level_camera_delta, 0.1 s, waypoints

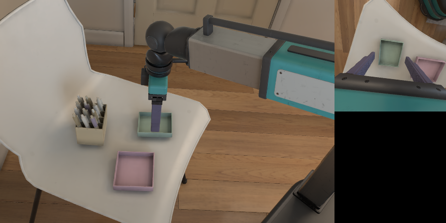R 30 730 648, 2 100 -2, -1 -2 -100, 102. Camera 1252, 6 74 67, 100 -9 0

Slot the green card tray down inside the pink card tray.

R501528499500500501500
